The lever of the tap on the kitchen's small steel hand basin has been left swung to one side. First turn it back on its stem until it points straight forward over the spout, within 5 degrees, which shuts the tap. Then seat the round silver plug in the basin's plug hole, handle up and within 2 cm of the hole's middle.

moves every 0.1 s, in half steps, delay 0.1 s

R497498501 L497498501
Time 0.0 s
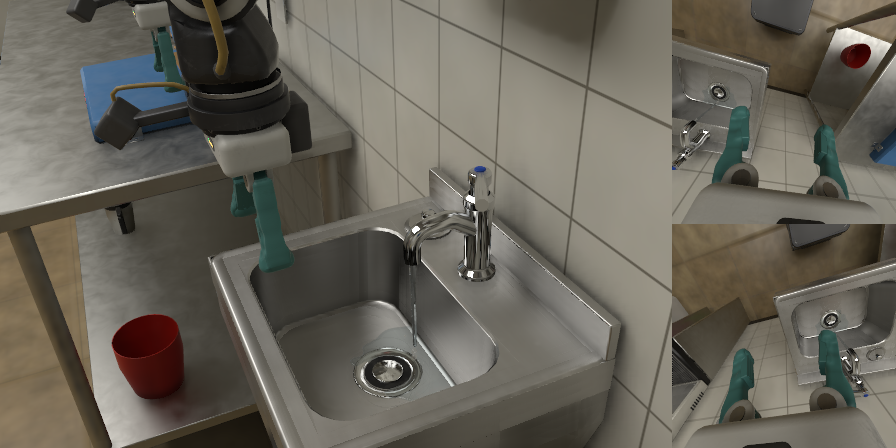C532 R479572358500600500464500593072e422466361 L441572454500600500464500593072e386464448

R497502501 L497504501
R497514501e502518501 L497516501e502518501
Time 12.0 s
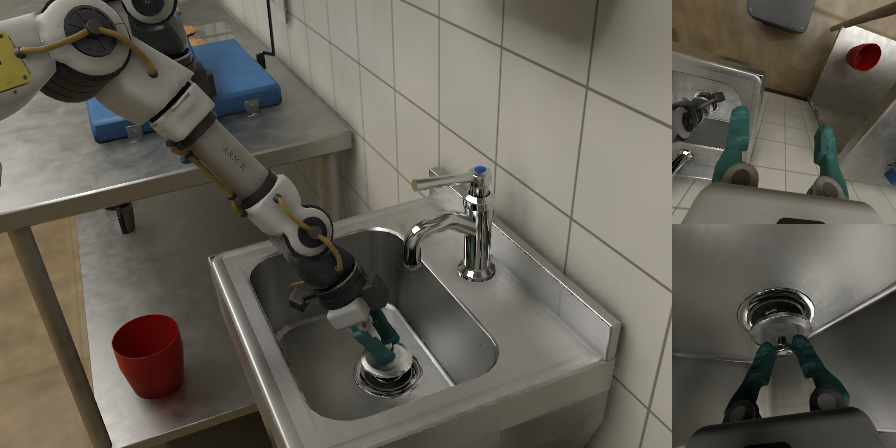C532 R505655413548587487525501597019e430549415 L441596455500600500464500593072e385489448

hold
hold
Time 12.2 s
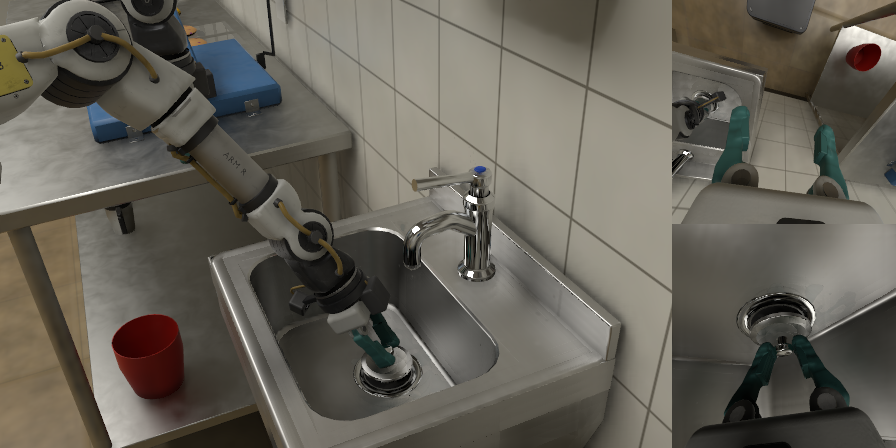C532 R505655413548587487525500597019e430549415 L441596455500600500464500593072e385489448

R498506499
R498514499
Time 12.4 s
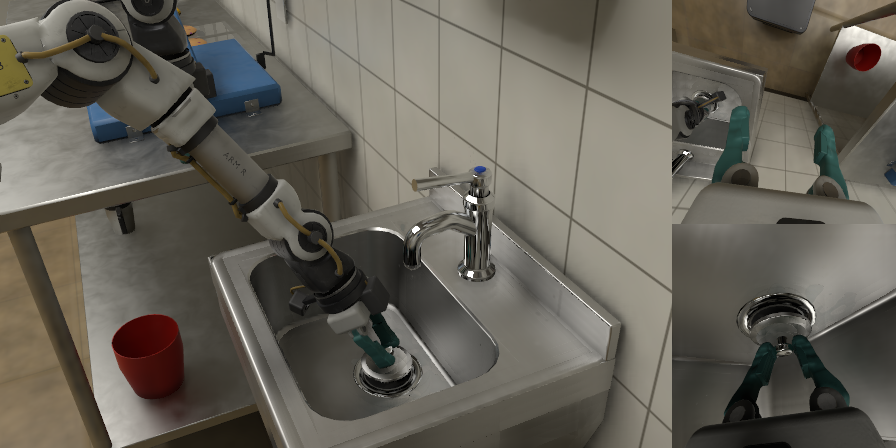C532 R505656413548587487525500597019e430550415 L441596455500600500464500593072e386489448

R498516499
R498512499
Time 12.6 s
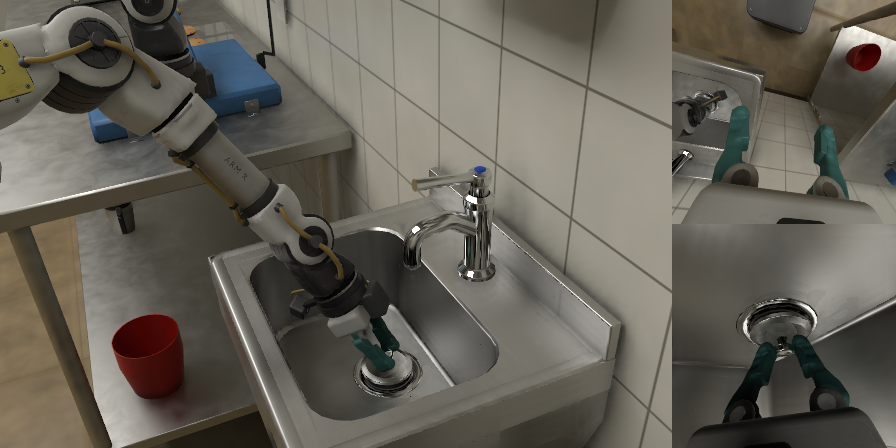C532 R505658413548587487524500597019e430552415 L441596455500600500464500593072e386489448

hold
hold
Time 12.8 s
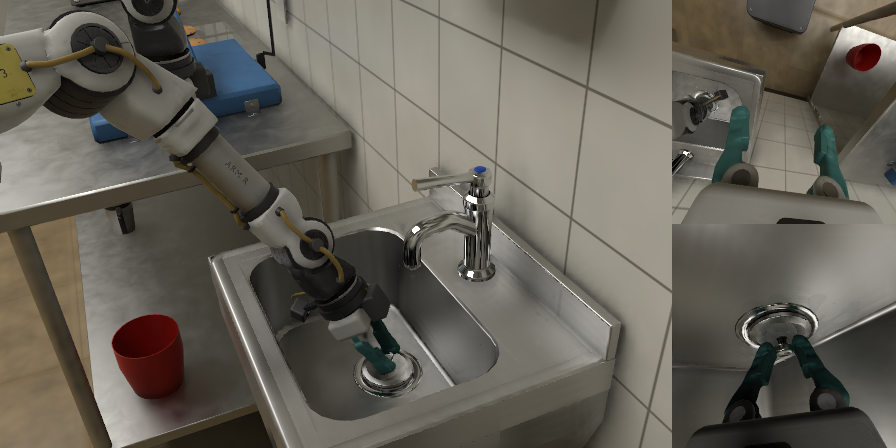C532 R505658413549587487524500597019e430553415 L441596455500600500464500593072e386489448

hold
R499500497500500500519
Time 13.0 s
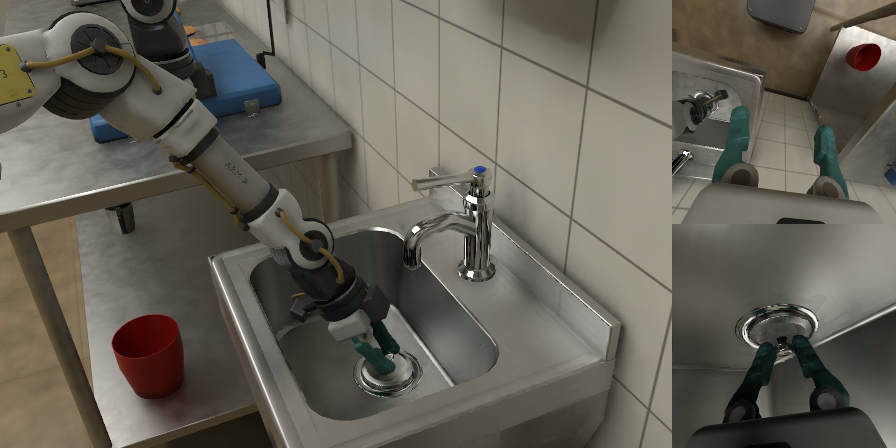C532 R505658413549587488524500597019e430553415 L441596455500600500464500593072e386489448

hold
hold
